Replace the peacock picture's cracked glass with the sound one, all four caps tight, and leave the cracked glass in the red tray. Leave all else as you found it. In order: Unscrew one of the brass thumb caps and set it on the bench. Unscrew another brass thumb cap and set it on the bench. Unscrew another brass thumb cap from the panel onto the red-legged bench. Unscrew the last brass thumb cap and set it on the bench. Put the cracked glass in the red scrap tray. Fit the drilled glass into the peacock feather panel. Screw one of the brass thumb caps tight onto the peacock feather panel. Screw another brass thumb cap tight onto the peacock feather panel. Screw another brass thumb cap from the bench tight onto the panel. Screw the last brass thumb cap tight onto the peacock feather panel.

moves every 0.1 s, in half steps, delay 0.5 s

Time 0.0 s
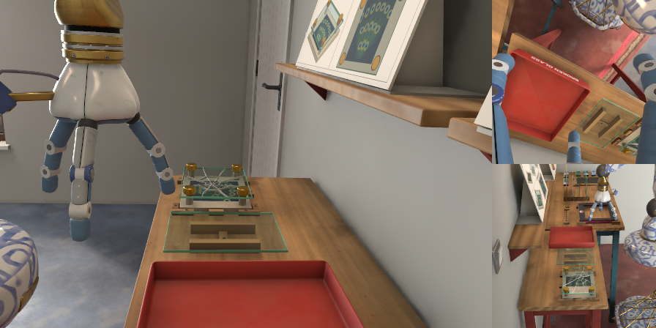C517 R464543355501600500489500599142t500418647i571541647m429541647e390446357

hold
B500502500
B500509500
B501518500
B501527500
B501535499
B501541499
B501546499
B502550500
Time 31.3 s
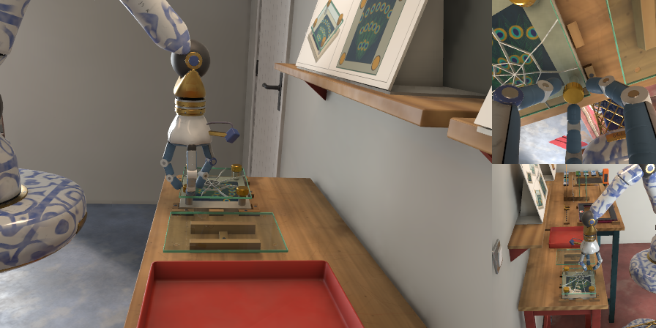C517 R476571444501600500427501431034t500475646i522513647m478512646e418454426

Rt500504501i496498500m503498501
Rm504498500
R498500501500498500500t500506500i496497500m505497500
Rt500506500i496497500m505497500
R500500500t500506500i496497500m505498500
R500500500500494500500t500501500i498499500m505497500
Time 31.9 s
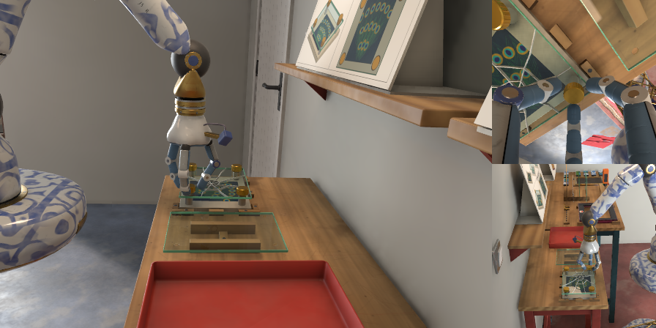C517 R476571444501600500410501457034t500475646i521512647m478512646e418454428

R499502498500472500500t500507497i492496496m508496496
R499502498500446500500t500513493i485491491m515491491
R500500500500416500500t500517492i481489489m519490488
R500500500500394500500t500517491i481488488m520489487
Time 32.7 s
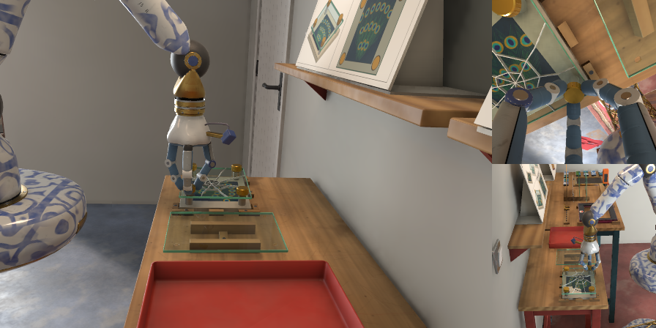C517 R476571445501600500421501439019t500482647i515509646m485508647e418454427

R500498500500380500500e508502476
R500500500500380500500
R502500499500382500500
R500498500500382500500
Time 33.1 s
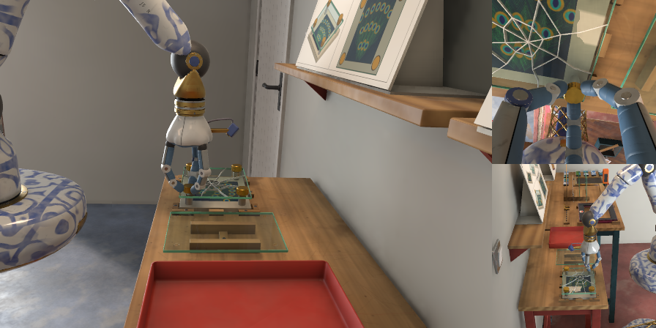C517 R476572445501600500490500401018t500483647i515509646m485508646e419454424

R500498500500380500500
R500500500500380500500
R500500500500382500500
R500500500500380500500
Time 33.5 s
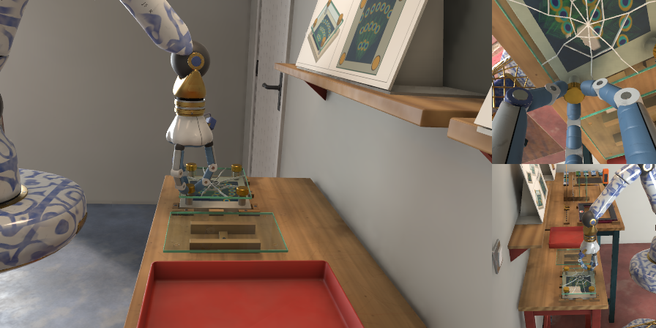C517 R476572444501600500570499429018t500483646i515509646m485508646e420455420

R500500500500380500500e513508470
R500500500500382500500
R500500500500382500500
R500498500498380501500
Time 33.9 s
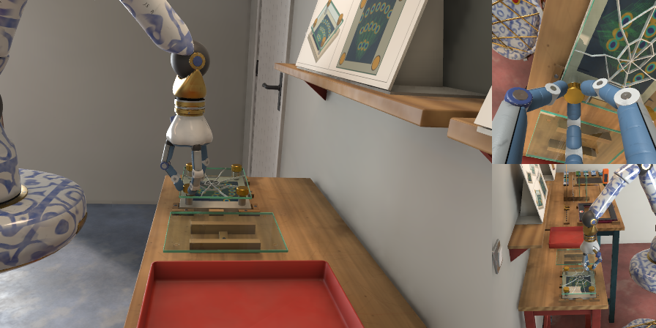C517 R476572444501600500600499508018t500483646i515509646m485508646e422455416

R500500500500380500500
R500500500500380500500
R498500501500382500500e517518460
R500500500500380500500
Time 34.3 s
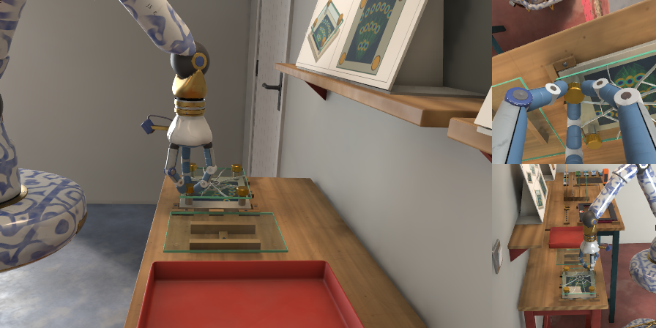C517 R476572444501600500558499581018t500483646i515509646m485509646e424456410

R499500498500380500500
R499500498500382500500
R500500500500382500500
R500500500500382500500
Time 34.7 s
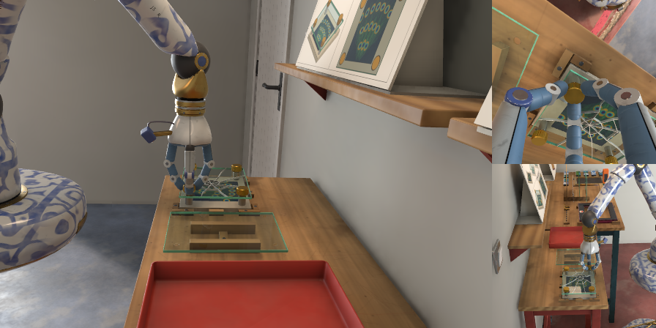C517 R476572444501600500475500597018t500483646i515509646m485509646e426459404

R498500501500382500500
R499500498500382500500
R499500498500380500500
R500500500500388500500e526544459
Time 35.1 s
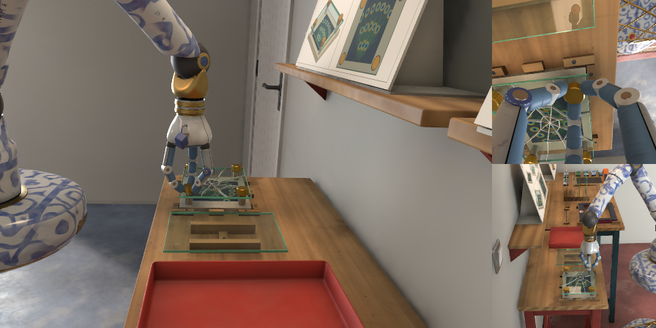C517 R476572444501600500410501543018t500483646i515508646m485509646e430463395

R500496500500428500500
R500494500500472500500e511522481
R500490500500494500500
R500490500501498502500m518488488e504514488
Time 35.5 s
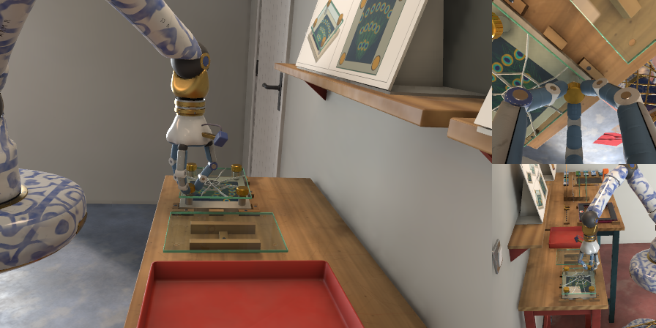C517 R476572444501600500409501459018t500483646i515508646m485509646e434470386

R500492500e503510491
Re502506496
hold
hold
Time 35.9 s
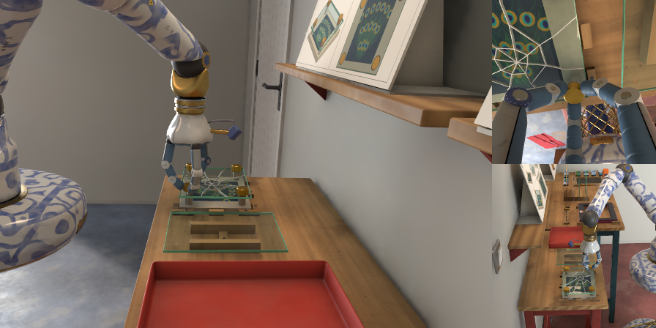C517 R476571444501600500443500418018t500483646i515508646m486509646e438477380

R514482507499540498500
R532470515501580497500
R548476526502602496500
R561490527502608496500
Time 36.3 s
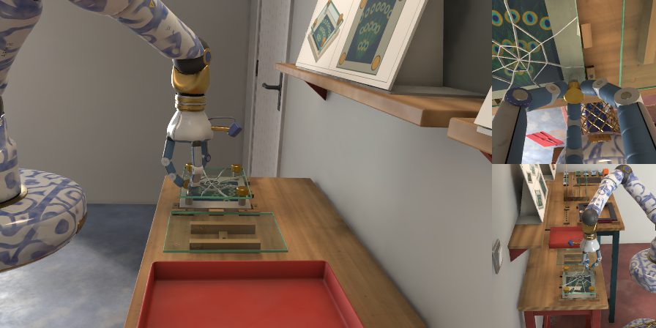C517 R476570444500600500444500417018t500483646i516508646m486509646e438479378

R567498528502610496500e520492556
R565500529504612495500e521498553
R565500529506612494500i480489488m518487489e519500554
R566498531506612494500e520502556
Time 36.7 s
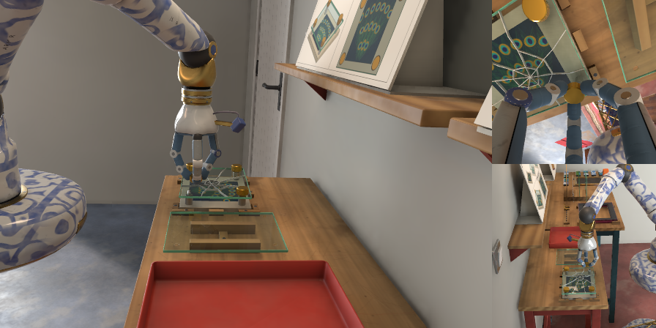C517 R481566446502600500418502443018t500483646i515508646m486509646e437475381

R566498531507610493500e521506553
R563500530508610494500
R562502528509610496500
R562506528509612496500
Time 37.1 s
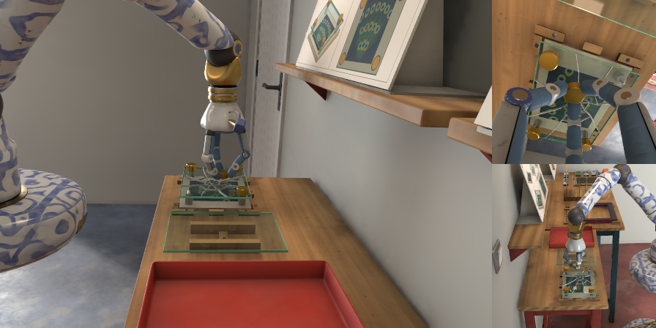C517 R495565452505600501402504521018t500483646i515508646m486509646e441473393

R548528521509612496500
R530550513511608498500
R513560506509582499500
R504558502506552498500
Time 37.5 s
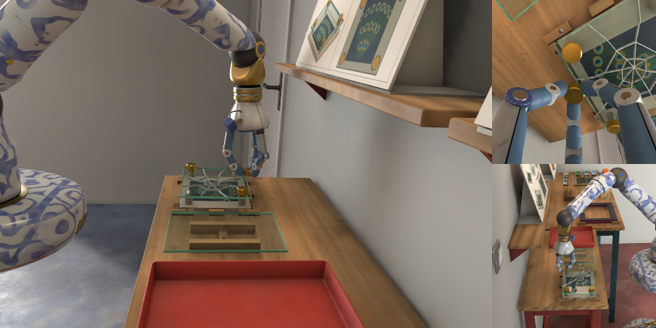C517 R509565459508600501448504586018t500483646i515509646m485508646e446475405

R498544501503526501500e511516502
R499528498
R499514498
hold
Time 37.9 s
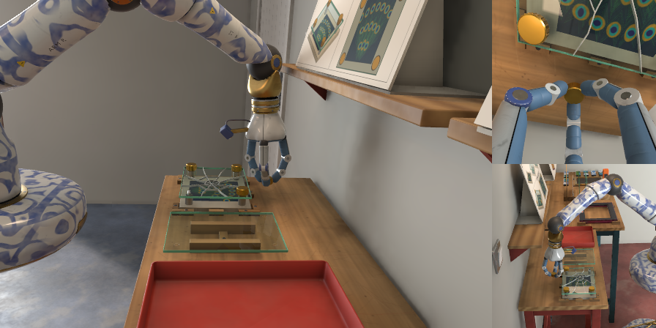C517 R518573463510599501524497597018t500483646i515509646m485508646e451479416

hold
Rt500508496i490494495m510494495
Rt500499500i499500500m501500500
Ri501500500m499500500
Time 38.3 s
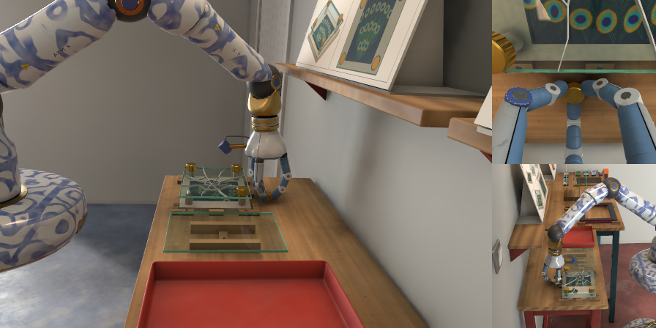C517 R518581463510599501540495591018t500483646i515509646m485508646e454483417

R500498500t500499500i501501500m499500500
R500486500t500498500i502501500m499501500
R500470500502506499500t500497500i502501500m498501500
R499460498504534499500t500492500i507504500m494504500
R499460498507566500500t500493500i506503500
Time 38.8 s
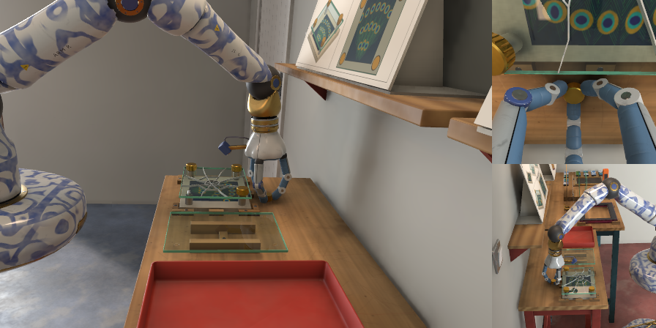C517 R518581463510599501540495592020t500482646i515509646m484509647e454483417

R500462500508592502500
R500464500510606501500t500499500
R497468495511610502500
R492470491511610502500e479478512
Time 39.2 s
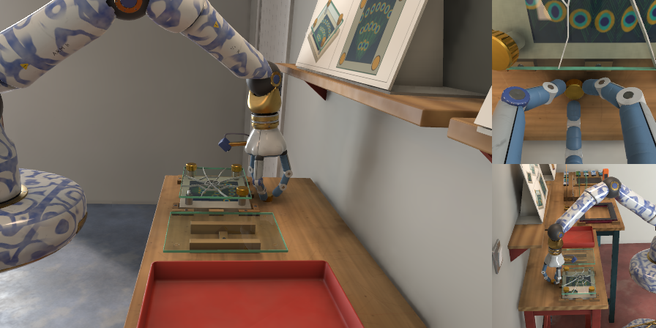C517 R518578463511599501541494591025t500480647i518510647m482510647e453481417

R487476484509612503500
R482484481509610506500
R478492478509610506500
R479498476508610504500
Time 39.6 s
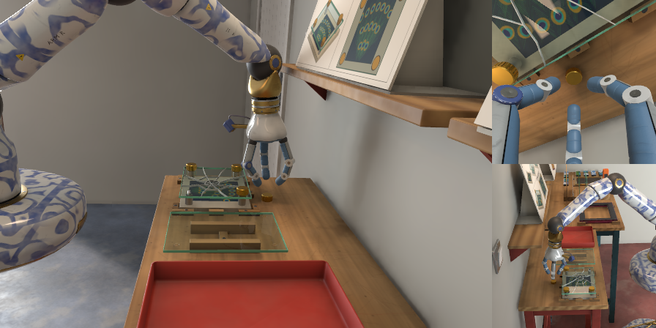C517 R518571463511599501581491558037t500473647i523513647m477513647e448476421

R479500476506610506500
R479500476506610506500
R479500476504608507500
R476500475503610505500e483488507
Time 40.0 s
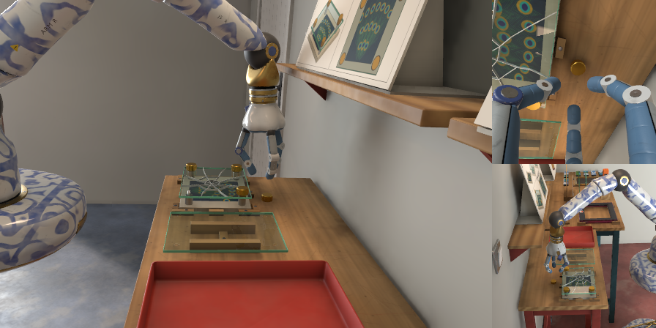C517 R516565460510600501598490481038t500473647i523513647m477513647e443471424

R477502477502610506500
R480506477502612506500
R483516482501610504500
R487524487499610503500
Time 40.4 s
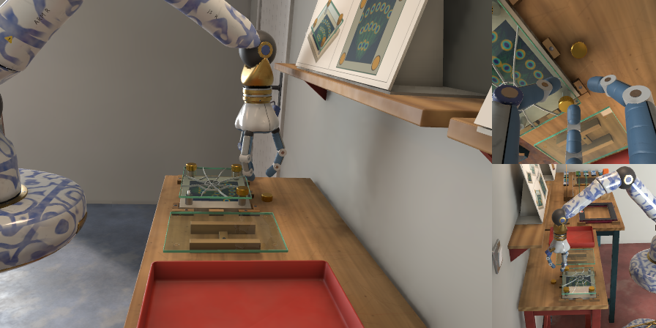C517 R511565455506600501545498411038t500473647i523513647m477513647e439467427

R493528493499608503500
R498528497500598500500
R500518500500560500500e500508529
R500506500500524500500
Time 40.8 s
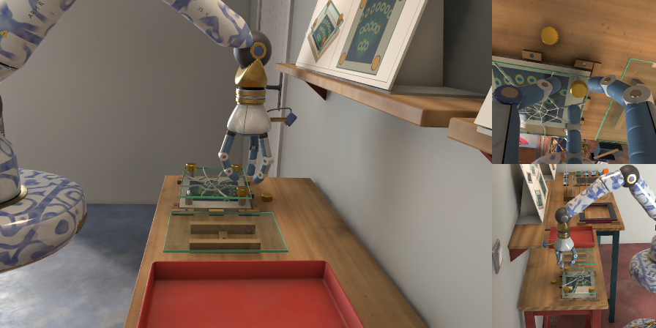C517 R506566450502600500466501406038t500473647i523513647m477513647e436465429

hold
hold
Rt500503500i498499500m504498499
R500498500500498500500t500505500i496498500m505497499
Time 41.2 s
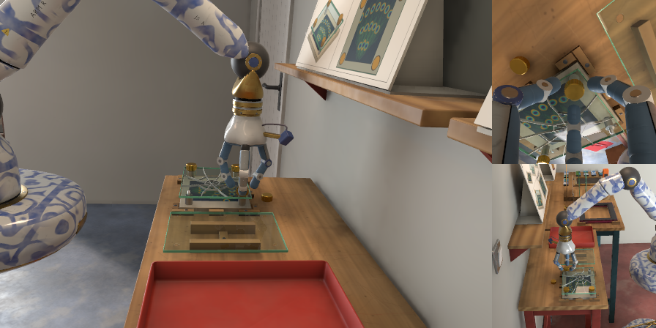C517 R504571448500600500414500449038t500473647i523513647m477513647e435466434

Rt500505500i496498500m505497500e497500509
R500500500500498500500t500505500i496498500m504498500
Rt500505500i496498500m504498500
R499500498500498500500t500505500i496498500m505497500
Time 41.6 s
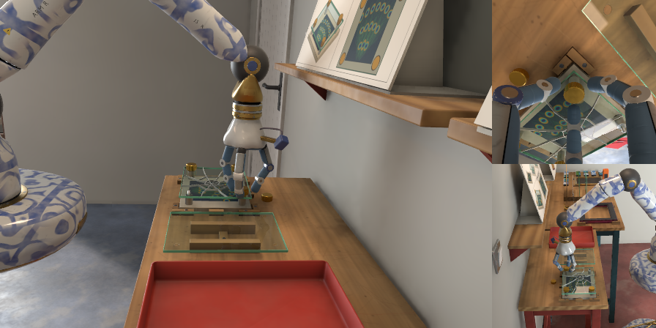C517 R504572448501600500406501466038t500473647i523513647m477513647e435467436

R499500498t500505500i496497500
R500500500500496500500t500500499i496497500m501500500
R500500500500484500500t500504498i496498498m505497498
R499500498500470500500t500510495i489494494m513493493
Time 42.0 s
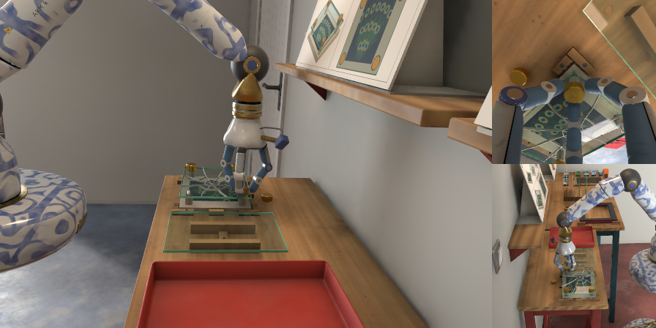C517 R504572448501600500406501465027t500479647i520511647m482511647e435467438

R500500500500452500500t500513494i486491491m516491491
R500500500500438500500i487491492
R500500500500422500500
R500500500500410500500t500513494i487491492m516492491
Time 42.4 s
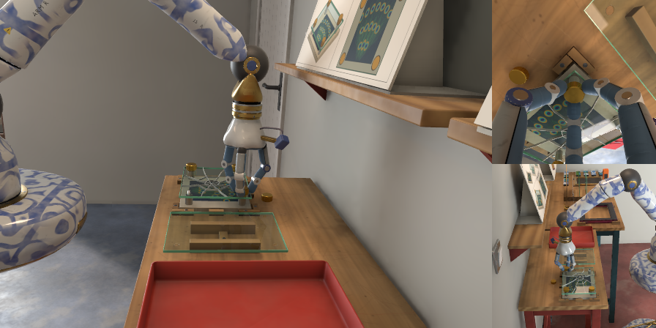C517 R504572448501600500407501463021t500482647i517510647m484509647e435467438

R500498500500398500500t500514494i485489491m518491490
R500498500500390500500t500516492i483488489m520490488
R502500499500386500500t500516492i482488488m521489487
R502500499502384499500
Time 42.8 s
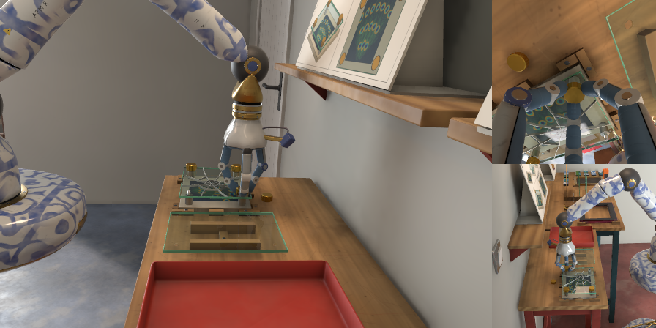C517 R504572448500600500424500435019t500483646i515509646m485508646e436467435

R500498500502382499500i482488489
R500498500500382500500
R500500500500384500500
R500500500500384500500
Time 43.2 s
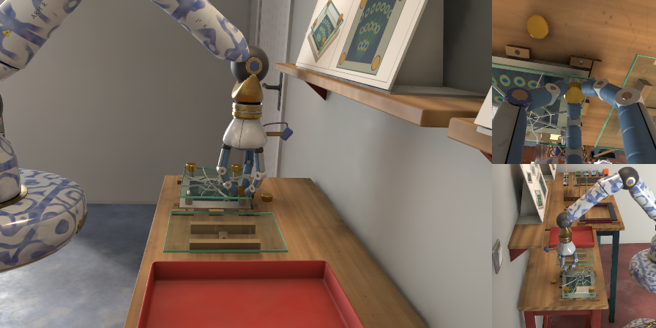C517 R504572448500600499486500401018t500483646i515509646m485508646e437466431

R500500500500384500500
R500500500501386502500
R500500500501384502500e512510463
R500500500500384500500
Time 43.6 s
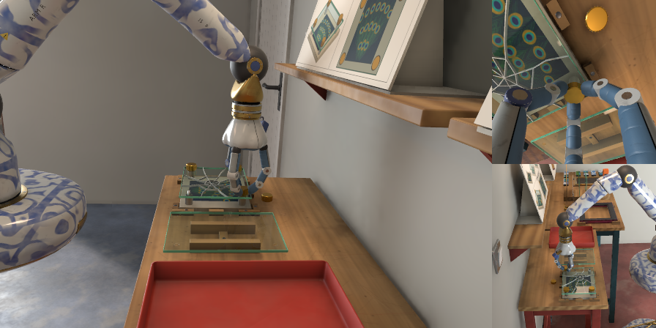C517 R504572448501600500566499425018t500483646i515509646m485508646e438466425

R500500500500384500500
R500500500500384500500
R500500500500384500500
R498500501500386500500
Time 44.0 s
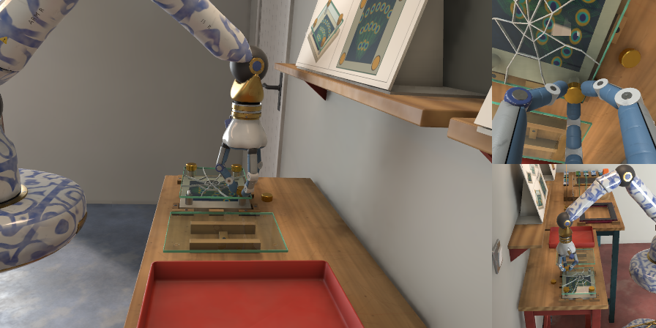C517 R504572447501600500600499499018t500483646i515509646m485508646e440467420

R498500501501384502500
R497500499501384502500e514518464
R499500498500384500500
R499500498500384500500
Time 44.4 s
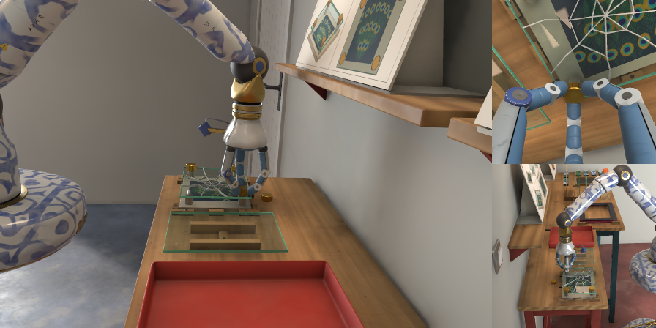C517 R504572447501600500566500575018t500483646i515509646m485508646e442469413

R497500499500384500500
R497500499500384500500
R499500498500384500500e514526467
R499500498500384500500
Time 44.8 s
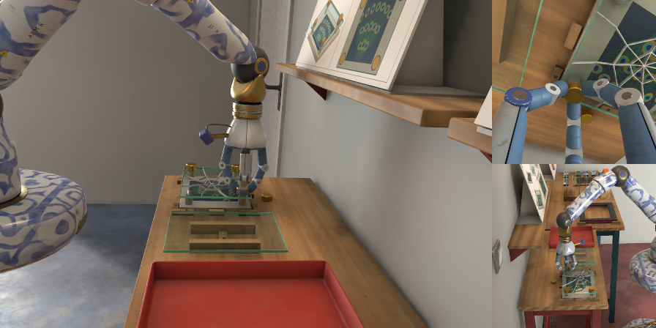C517 R504572448501600500488500599018t500483646i515509646m485508646e444472406

R499500498500384500500e516534466
R499500498500384500500i483487489
R499500498500384500500e516536470
R499500498500392500500
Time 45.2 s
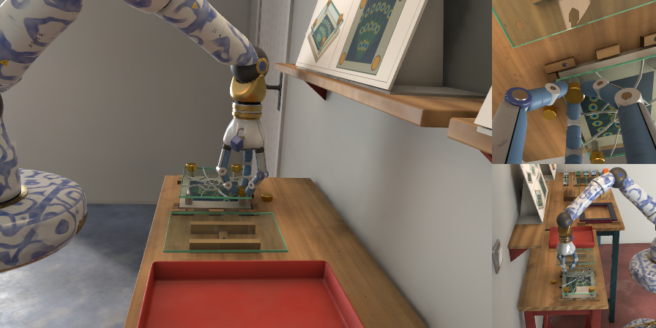C517 R504572448501600500424501564018t500483646i515509646m485508646e447476400

R499500498500430500500
hold
hold
hold
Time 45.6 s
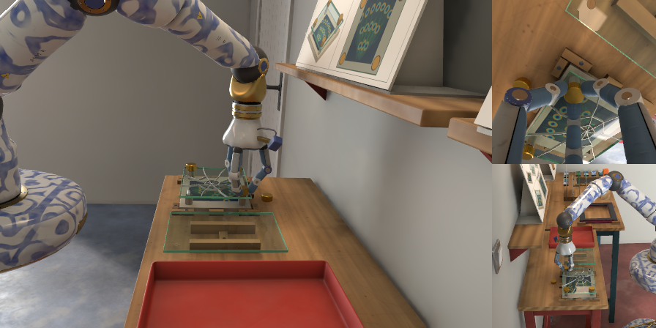C517 R504572448501600500403501474018t500483646i515509646m485508646e449483393

Rt500508497i491494496m511494495
Rt500501500i499500500m501500500
Rt500499500i501500500m499500500
R502498499498506501500t500499500i501501500m499501500
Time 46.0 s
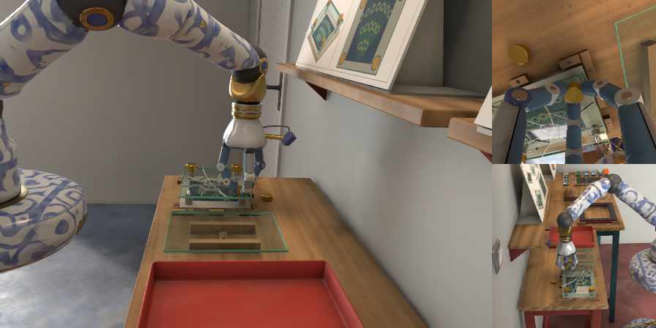C517 R504572448501600500429501430018t500483646i515509646m486508646e451487389

R500500500500528500500t500498499i502501499m499501499
R500500500500556500500t500498499m498501499
R500500500500584500500t500494499i505503500m494503499
R501498502500606500500t500494500m494503500e492476520
R500498500500616500500t500496501i503502501m496503501
R500498500500618500500
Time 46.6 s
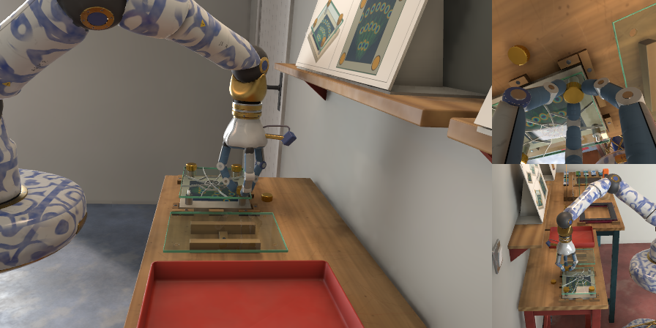C517 R504572447500600500426500433023t500480647i517509646m483509647e451487390

R500500500500618500500
R500498500500618500500t500501500
R500498500500620500500
R500498500500620500500e487482528
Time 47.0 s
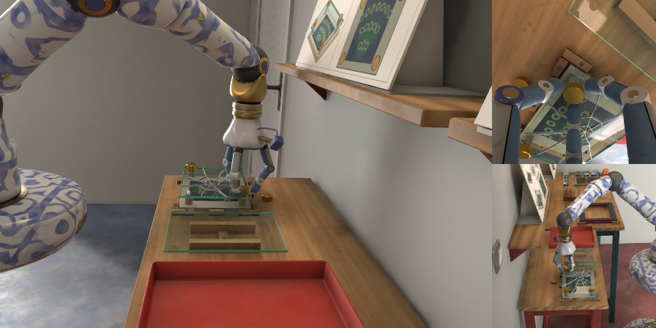C517 R504572447501600500400501492034t500474646i521512646m478512646e450482393

R500500500500618500500
R500500500500618500500
R500498500500616500500
R500498500500618500500
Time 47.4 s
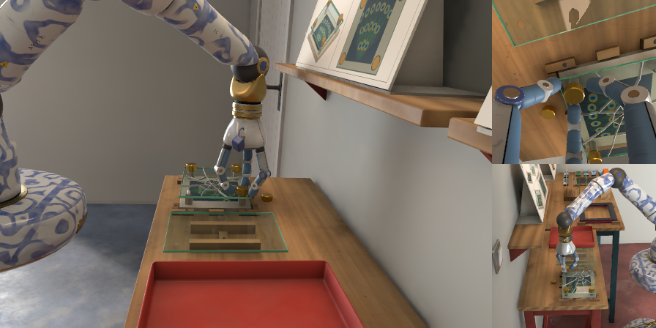C517 R504572447501600500430501571035t500474647i522512647m478513647e447477399

R500500500500620500500
R500500500498618501500e493490526
R500500500500616500500
R500500500500618500500
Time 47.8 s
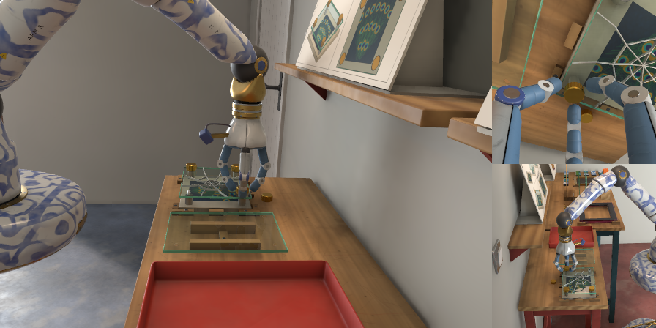C517 R504572447501600500508500600035t500475647i522512647m478513647e444472406

R498498501500618500500
R500498500500618500500
R499500498500618500500
R500500500500618500500
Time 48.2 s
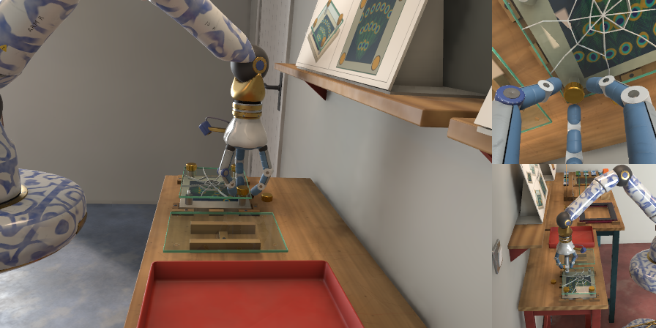C517 R504572447501600500581500558035t500475647i522512647m478513647e442469412

R500500500500618500500
R500498500500618500500
R500498500500616500500e491496523
R500500500499618498500
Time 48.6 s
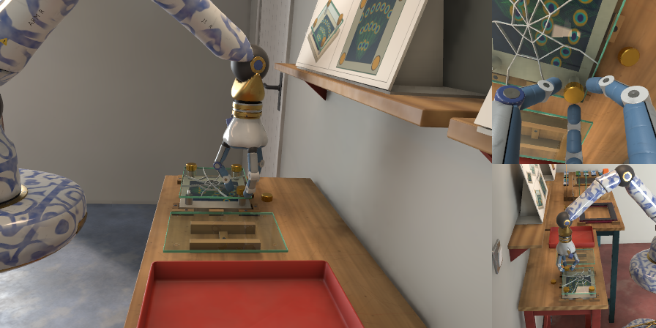C517 R504572448501600500597499475035t500475647i522512647m478513647e440467419

R499500498498618501500
R500500500500618500500
R500500500500618500500
R500498500500620500500
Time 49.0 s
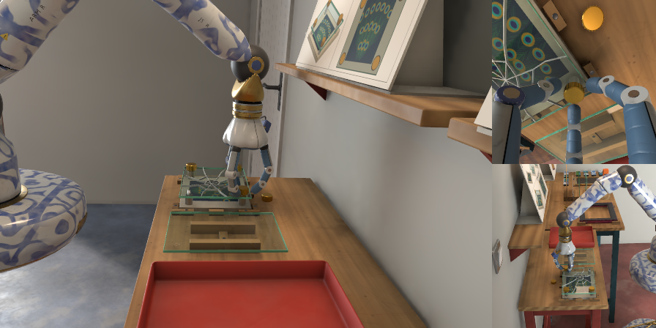C517 R504572448501600500544500410035t500475647i522512647m478513647e438466425

R500498500498618501500
R500500500498608501500
R500500500499570498500
hold
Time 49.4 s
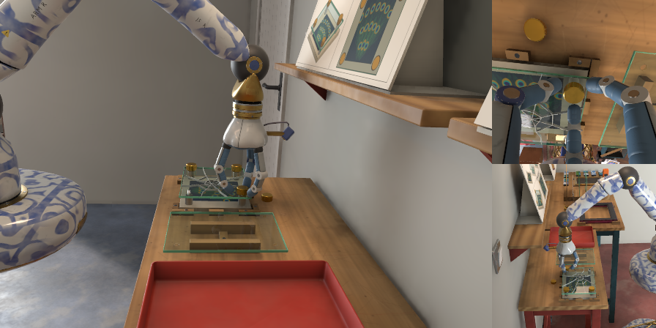C517 R504572448501600500460501408035t500475647i522512647m478513647e437466431

hold
hold
Rt500506500i496498500m505497500e498502511
hold
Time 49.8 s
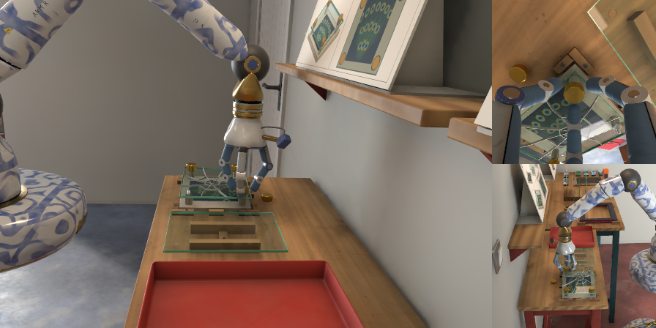C517 R504572448500600500406500466035t500475647i522512647m478513647e435467437

R498500501t500506500i496498500m505497500e499504513
R499502498500498500500t500506500i495497500m505497500e499504510
Rt500506500m505497500
R500500500500494500500t500500499i495497500m505497500
